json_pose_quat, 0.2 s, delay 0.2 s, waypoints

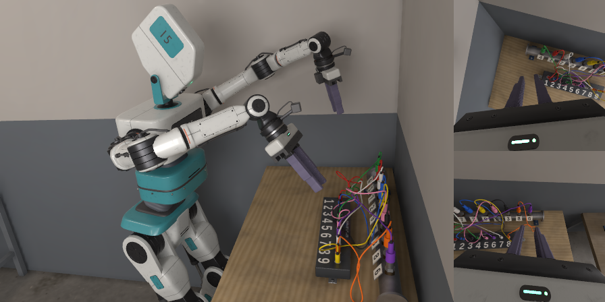R 671 -220 1129, 61 1 -79, 2 -100 0, 27. L 605 303 1160, 21 14 -97, 56 -83 0, 27. Base. Camera 943 -1180 1659, -45 81 -39, 89 44 -11
{"right": {"position": [0.671, -0.220, 1.129], "rotation": [0.004, -0.946, -0.010, -0.325], "gripper": 0.027}, "left": {"position": [0.605, 0.303, 1.160], "rotation": [0.037, -0.948, -0.292, -0.121], "gripper": 0.027}, "base": [0.000, 0.000, 0.000]}

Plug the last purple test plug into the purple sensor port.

{"done": true}
